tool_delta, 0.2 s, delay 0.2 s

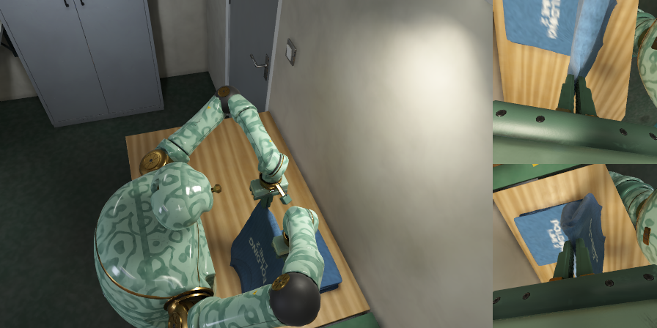R 179 1019 483, -1 100 0, -95 -1 -30, 6. L 118 1022 677, -1 100 -1, -95 -1 -32, 5. Base. Camera 1381, 4 77 64, 100 -5 0

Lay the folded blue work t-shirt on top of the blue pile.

R499467521500500500498 L498467521500500500495 B500500500
